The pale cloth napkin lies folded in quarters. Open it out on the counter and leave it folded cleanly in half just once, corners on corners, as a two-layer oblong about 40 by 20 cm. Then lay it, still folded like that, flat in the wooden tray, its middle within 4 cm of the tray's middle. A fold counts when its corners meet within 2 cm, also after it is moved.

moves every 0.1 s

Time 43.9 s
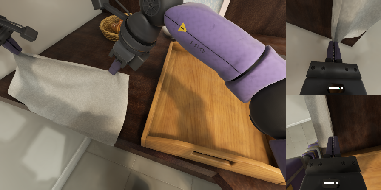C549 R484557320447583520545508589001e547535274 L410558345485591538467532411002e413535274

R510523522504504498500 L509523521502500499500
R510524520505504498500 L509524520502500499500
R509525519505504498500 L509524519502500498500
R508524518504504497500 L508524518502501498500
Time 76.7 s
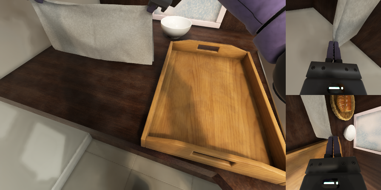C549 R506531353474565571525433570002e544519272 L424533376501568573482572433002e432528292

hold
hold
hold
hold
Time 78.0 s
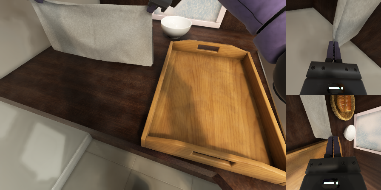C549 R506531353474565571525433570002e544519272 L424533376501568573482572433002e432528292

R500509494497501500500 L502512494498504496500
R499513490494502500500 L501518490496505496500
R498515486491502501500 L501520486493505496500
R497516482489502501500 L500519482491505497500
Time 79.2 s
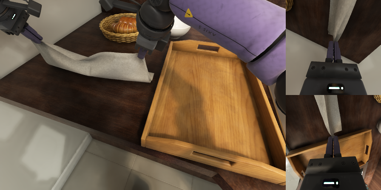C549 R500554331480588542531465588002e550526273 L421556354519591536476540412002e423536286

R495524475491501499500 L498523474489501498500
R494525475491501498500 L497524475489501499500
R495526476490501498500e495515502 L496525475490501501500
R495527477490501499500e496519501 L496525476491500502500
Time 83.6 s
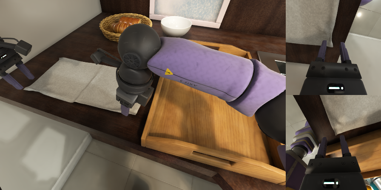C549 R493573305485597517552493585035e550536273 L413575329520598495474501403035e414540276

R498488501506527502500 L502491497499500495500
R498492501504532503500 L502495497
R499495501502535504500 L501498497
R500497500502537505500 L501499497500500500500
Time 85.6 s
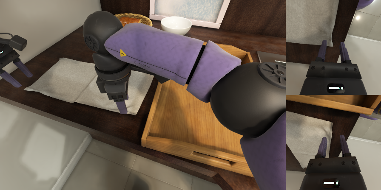C549 R490573306507600500498500400035e532530274 L413573329524597494474501403035e415539277

R501499498500503501500
hold
hold
R502508499500500501500 L502507498
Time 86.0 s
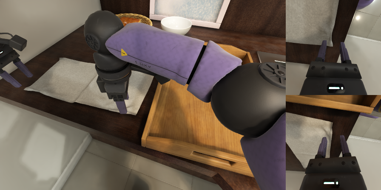C549 R490573306507600500497500400035e533530274 L413573329524597494474501403035e415539277

R503516500500502501500 L503515499
R504522500501503502500 L503521499
R504525500501503503500 L503523499
R503520500500502502500 L502519498
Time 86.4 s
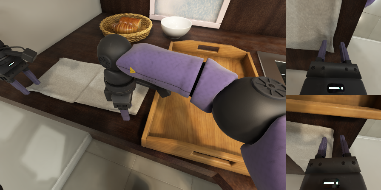C549 R491584307504600500493500400035e535536274 L413583330524597494474501403035e416542277

R502513499 L502512497
R501508498 L501507497
R501504498500500500493 L501505497500500500493
R501503500 L502502499
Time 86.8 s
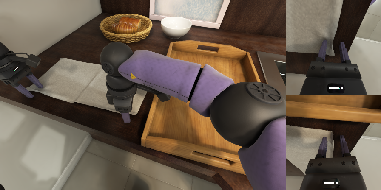C549 R491587308503600500492500400028e535538274 L413586330524597494474501403028e416543277

R501503501500500500487 L503501501500500500487
R501502502 L503501501
R501502502499500500493 L502501501500500500493
R502503502 L502501502
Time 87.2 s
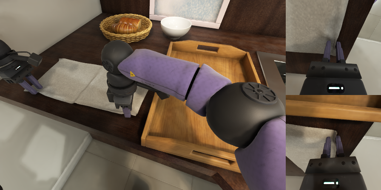C549 R491587310503600500492500400013e533538275 L414586332524597494474501403014e417544280

R502503502500500500493 L502501502500500500493
R502503503500500499493 L503501502500500501493
R501503502 L503501502
R501503503500500500495 L502501502500500500495
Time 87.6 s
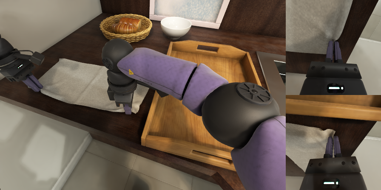C549 R491587312504600500493500400002e532538275 L414586334524597494474501403002e419544282

R502502503 L502501502
R502502502 L502500502
R501502501
L502500499
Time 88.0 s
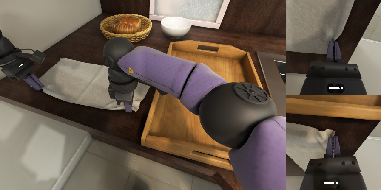C549 R491586313503600500492500400001e531537274 L415586335524597494474501403002e421544284

hold
hold
R502496501 L502494500502500500500
R502488503501500501500 L504487502504500499500
R503476505503500503500 L506476505507501498500
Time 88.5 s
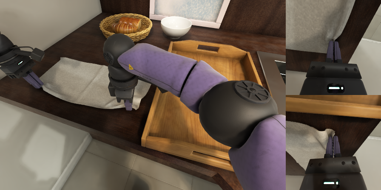C549 R491584313503600500492500400001e531536273 L415584335524597497474503403002e420543282

R504467507504500504500 L507467506510501497500
R505463509504500505500 L507463507511500497500
R506461511504500504500 L508463508511500497500
R509462514507499502500 L510463507509498497500
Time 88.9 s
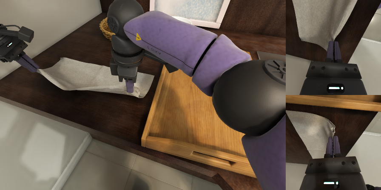C549 R493569319497600506492506400001e532528274 L418569340528595511474519405002e419539281

R512464517510498500500 L512464505506496498500
R518465521513497498500 L515465503503494500500
R521467523516495496500 L517466501501492500500
R523467523517494494500 L517466500499491500500
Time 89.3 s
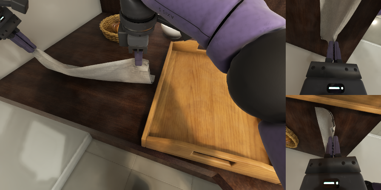C549 R499555327498598521496521402001e533520272 L422555342528594519481525405002e421535284

R523467524518495494500 L517467500498491500500e512481512
R522468523517495494500e500494497 L517469500498491501500e511477507
R520470520516495494500e498491497 L515471499499491501500e510476505
R515478515512496496500 L511478498499494500500e509481503
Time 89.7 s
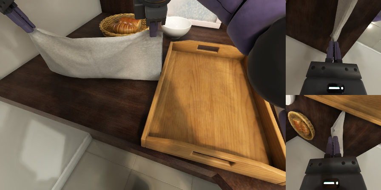C549 R509539340504588547509547412001e535514271 L430539343524595520495521402002e425525287

R511485509508498498500 L507485498500496500500e507486503
R505493502504499499500 L504492498
hold
R501501496501500500500
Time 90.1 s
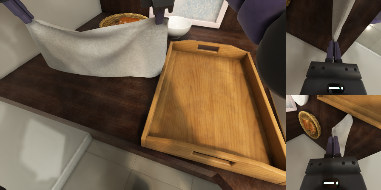C549 R511535343505584553512553416001e534512270 L431535343523595520499521402002e426522287

R502501496
hold
hold
hold
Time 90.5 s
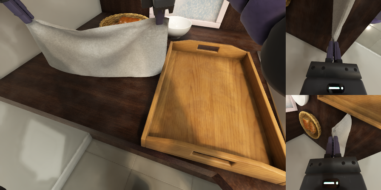C549 R511535343505584554512553416001e535512270 L431535343523595520499521402002e426522287

hold
R501500496 L501500498
hold
L501499498
hold
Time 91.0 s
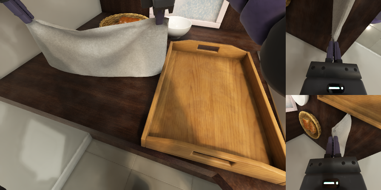C549 R511535343505584554512553416001e535512270 L431535344523595520499521402002e426522287

hold
hold
R502495497502499500500 L502495496500499500500
R502490498504498501500 L502489494500498500500
R503483499507498501500 L503483492500497500500
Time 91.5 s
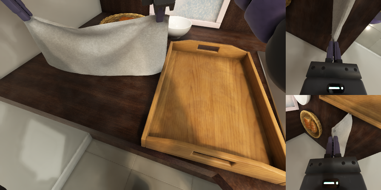C549 R511534343504583555513554417001e537511270 L431534343523595520500521402002e426521287

R505479501510497501500 L505479488500495500500
R509482504510495500500 L511481482500491500500
R513488507508493499500 L518487478499489500500e489493487
R517494509506492498500 L522493474498487500500e488496487
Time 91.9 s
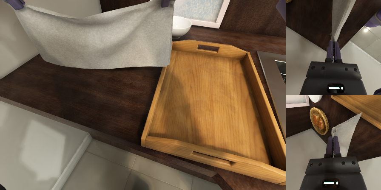C549 R515525347499575566519565427001e542510269 L436525337519595523512521403002e423516282

R519497510505493497500 L525496472497485500500e490499489
R519498510505494495500 L528497471497485500500e494498493
R518499510506495493500 L529498471497485500500e497497495
R516500510507497490500 L531499472497485500500e501495499
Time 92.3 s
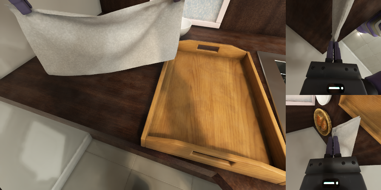C549 R523525352498570572530569434001e545511269 L447524325513596523534518408002e419515278

R515500509507500487500 L534499474497485500500
R515501508507502485500 L535499475498485500500
R514501508507502485500 L536499475498485500500
R514501508507502485500 L536499476497485500500
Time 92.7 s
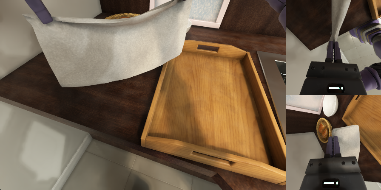C549 R529525358513561578544567440001e543512270 L461524315506597523554516417002e421512279

R513501508507501486500 L537500477497485500500
R511501508506498487500 L537500479498485500500e520483507
R510502507505496489500 L538500482499485500500e523481507
R509503506504495490500 L538500484499486500500
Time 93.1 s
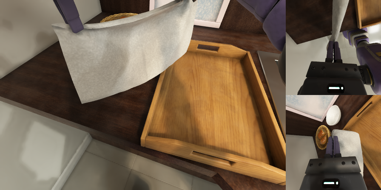C549 R534526363522550583558562447001e542515271 L477524306500598521571514431002e430504282

R508503506504495490500 L539501485498486500500
R507503506504495489500 L539501485499486500500
R507503505503494489500 L538502485499487500500
R506504503502493489500 L537504487499488499500
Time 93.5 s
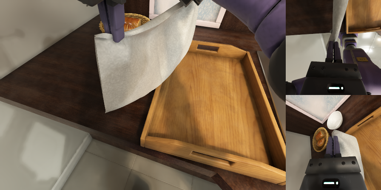C549 R536528367523543587572553455001e541518272 L493525300495598519584514447002e443497284

R506505502502492488500 L535506488499488499500
R505507502501492487500 L534508489500488499500
R505508500499492486500 L532511490500490499500e530495501
R505509499498493485500 L528514492499492498500
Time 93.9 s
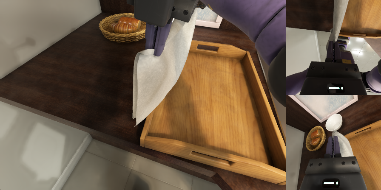C549 R538530370520538590586538465002e543520272 L507529296492598517592514463002e456493285

R506510497496495484500 L525517493499494497500
R509512495494496486500 L522519493499496497500
R513514494493497490500 L520520493499498496500
R517515492492498495500 L522519493499499496500
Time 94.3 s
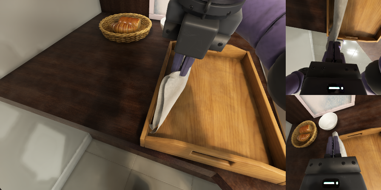C549 R542536370522541588594517469002e544522273 L517537294495599515595510469002e463494287

R521516491492498500500 L524517493499499496500
R523517490492498502500 L525517493498500495500
R524518489492499501500 L525518493498500494500
R524519489493499500500 L525519492498500493500
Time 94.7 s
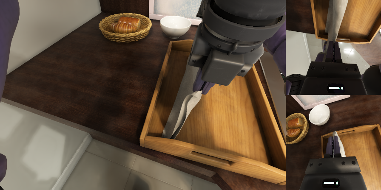C549 R552543368520552583594513469002e550524272 L527545292501599513595503469002e470497288

R524521489494499500500 L525520492498500492500
R524521489494500499500 L525521492497500491500
R525522489495500498500 L525522492497500491500
R524522489496500498500 L524522492498500492500
